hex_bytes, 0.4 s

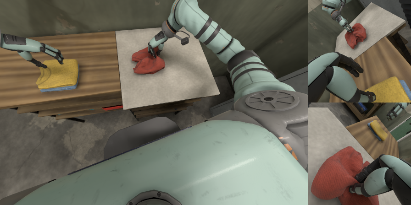R 32 420 382, 3 100 1, -98 3 -19, 0, tips 13 31 106, 18 42 106, 4 43 105. L -366 348 259, 0 100 0, -91 0 -42, 44, tips 13 -11 105, 18 -68 106, 4 -68 105. Base. Head -20 63. Camera 476, 6 95 30, 100 -6 0

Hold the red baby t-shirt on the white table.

7FD7338B07628007FFFFF80080080080080080080080080080080080080080080074E800800800800800800800800800800800800800800
